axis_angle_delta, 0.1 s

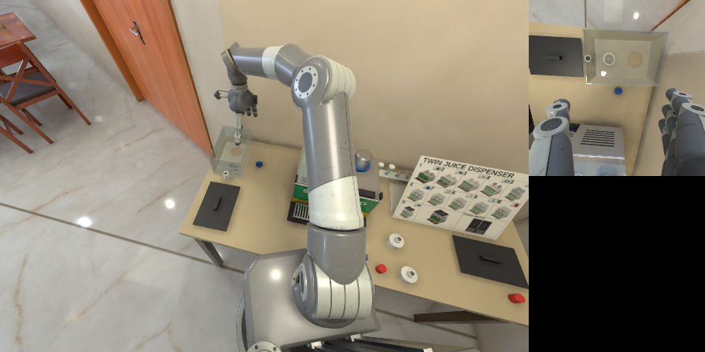R 729 131 274, -1 0 -100, 94 -35 -1, 152, tips 0 -93 176, 30 91 178, 0 90 178, -30 90 178. Base. Camera 11 146 921, 56 -8 -82, -15 -99 0

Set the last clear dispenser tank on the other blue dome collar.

position: 2.2 3.3 -3.1; rotation: 0.45 -0.83 0.33 0.7; thumb: 0.0 0.0 0.0; index: 0.0 -0.1 0.0; middle: 0.0 0.0 0.0; ring: 0.0 -0.1 0.0
base: 0.0 0.0 0.0
